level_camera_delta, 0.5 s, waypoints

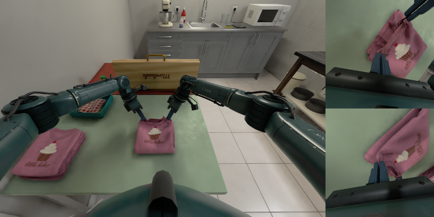R 34 486 453, -38 92 -13, -40 -29 -87, 4. L -105 486 451, 37 92 -13, 41 -29 -86, 3. Base. Head 0 43. Camera 1345, 0 68 73, 100 0 0

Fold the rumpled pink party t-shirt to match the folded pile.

R500499501500501500499 L500500500500500500501
